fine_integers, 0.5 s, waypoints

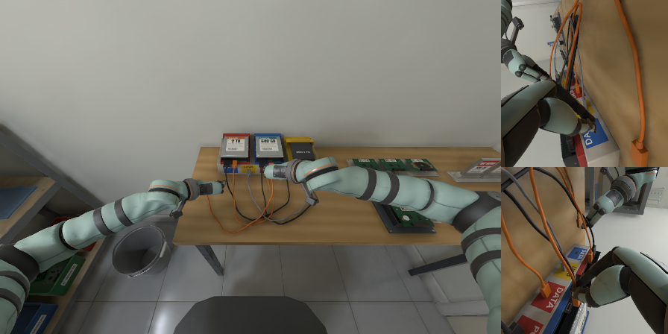R 519 -71 924, 72 -3 -69, 5 100 1, 0, tips 13 32 104, 14 45 106, 6 37 54. L 511 111 865, 78 -9 -62, 7 100 -6, 0, tips 9 -34 105, 14 -41 105, 6 -37 55. Base. Head 0 40. Camera 154 0 1349, 67 0 -74, 0 -100 0
51927,-7122,92377,670,23314,-167,0,1278,3186,10432,1396,4509,10567,563,3744,5359,51062,11114,86474,418,22428,-1046,0,931,-3395,10510,1422,-4146,10500,559,-3706,5529,0,0,0,-8,6908

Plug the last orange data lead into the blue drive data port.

52316,-7115,91206,685,23328,-164,0,1282,3587,10332,1395,4065,10412,562,3742,5681,52228,8135,86011,492,22452,-1080,0,1321,-4751,10207,1609,-3129,10129,563,-3664,5671,-9,-9,0,-4,6906
